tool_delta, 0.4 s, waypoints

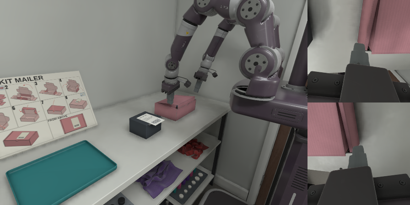R 298 298 1103, -26 96 -11, 59 25 77, 0. L 100 299 862, 6 96 29, 64 -26 72, 0. Base. Camera 423, 1 34 94, 100 -4 0

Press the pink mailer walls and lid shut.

R518454510495496500500 L500500500 B500500500
